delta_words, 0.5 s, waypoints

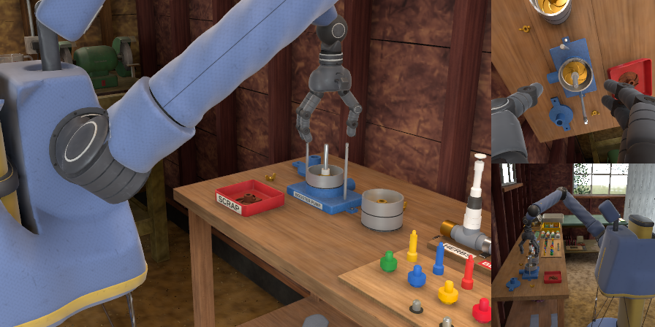R 213 400 1430, 0 100 1, -97 1 -24, 105, tips 0 -64 177, 15 63 179, -15 63 179. Base. Camera 594, -1 32 95, 100 2 0

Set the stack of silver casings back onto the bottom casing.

R right 45 up 1 near 69 tipaway 0 open 10t500495499i500505500m500505500 B500500500
